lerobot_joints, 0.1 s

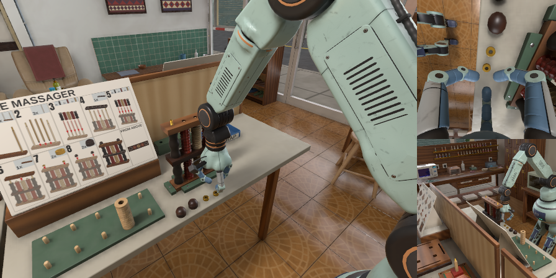R joints -1 28 112 0 32 24, 437 5 867, 0 0 -100, 92 -39 0, 28, tips 0 -22 132, 19 11 132, -19 11 132. Torso joints 268. Base. Camera 31 322 1360, 69 -50 -53, -59 -80 -2
{"j1.pos": -0.6, "j2.pos": 27.9, "j3.pos": 112.3, "j4.pos": -0.1, "j5.pos": 31.7, "j6.pos": 23.5, "grip.pos": 20, "thumb_x.pos": 0.0, "thumb_y.pos": -22.4, "thumb_z.pos": 132.3, "index_x.pos": 18.8, "index_y.pos": 10.7, "index_z.pos": 131.9, "middle_x.pos": -19.0, "middle_y.pos": 11.3, "middle_z.pos": 131.8, "t1.pos": 268.4, "forward.pos": 0.0, "left.pos": 0.0, "turn_left.pos": 0.0}

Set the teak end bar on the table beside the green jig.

{"j1.pos": -0.6, "j2.pos": 26.7, "j3.pos": 112.1, "j4.pos": -0.1, "j5.pos": 33.2, "j6.pos": 23.5, "grip.pos": 21, "thumb_x.pos": 0.0, "thumb_y.pos": -22.2, "thumb_z.pos": 132.3, "index_x.pos": 20.1, "index_y.pos": 11.0, "index_z.pos": 132.3, "middle_x.pos": -19.4, "middle_y.pos": 11.5, "middle_z.pos": 132.0, "t1.pos": 268.4, "forward.pos": 0.3, "left.pos": 0.0, "turn_left.pos": 0.0}
